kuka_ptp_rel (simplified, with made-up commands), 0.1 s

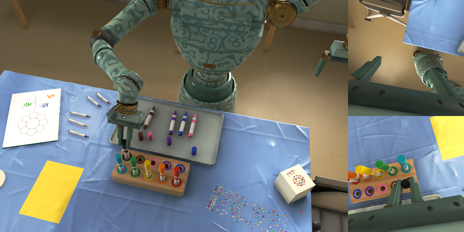R joints 87 35 -69 84 82 -95 76, 690 -215 144, 50 -1 -86, -2 -100 0, 18. L joints 26 135 -13 116 159 -91 37, 363 440 304, 0 0 -100, 0 -100 0, 110. Torso joints 228. Base. Camera 1195 73 1046, -58 -13 -80, -23 97 1

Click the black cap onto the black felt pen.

R: PTP_REL {A1 -0.19, A2 -0.04, A3 -0.02, A4 -0.16, A5 -0.25, A6 0.29, A7 -0.17}
R: GRIP(0.4)
